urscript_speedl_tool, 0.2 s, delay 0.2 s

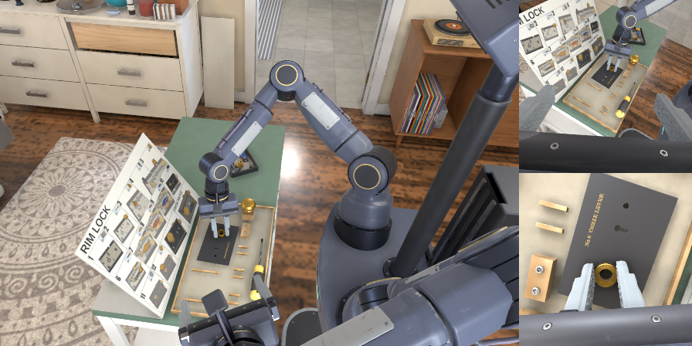R -93 921 698, 6 97 -25, -98 0 -22, 24. L -44 557 295, -22 50 84, 94 -11 32, 110. Base. Camera 948, 2 69 72, 100 -3 0

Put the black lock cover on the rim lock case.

speedl(in_tool([0.004, -0.001, -0.009, 0.00, 0.00, 0.00]), a=5) # right
rq_move(255) # right
speedl(in_tool([0.000, 0.000, 0.000, 0.00, 0.00, 0.00]), a=5) # left
rq_move(0) # left
set_base([0.000, 0.000, 0.00])
